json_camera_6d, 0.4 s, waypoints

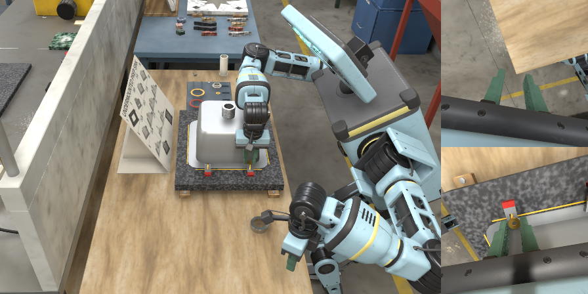R 102 45 1482, -4 73 68, -100 -1 -5, 19. L 184 283 1061, -4 77 64, 50 -54 68, 31. Base. Camera 1076, 3 -77 -63
{"right": {"position": [0.102, 0.045, 1.482], "rotation": [0.035, 0.678, -0.734, -0.998, -0.008, -0.054], "gripper": 0.019}, "left": {"position": [0.184, 0.283, 1.061], "rotation": [-0.868, -0.340, 0.362, 0.496, -0.538, 0.682], "gripper": 0.031}, "base": [0.000, 0.000, 0.000]}

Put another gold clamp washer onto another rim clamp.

{"right": {"position": [0.103, 0.046, 1.483], "rotation": [0.033, 0.679, -0.733, -0.999, -0.008, -0.053], "gripper": 0.000}, "left": {"position": [0.185, 0.283, 1.062], "rotation": [-0.868, -0.340, 0.363, 0.496, -0.538, 0.682], "gripper": 0.031}, "base": [0.000, 0.000, 0.000]}
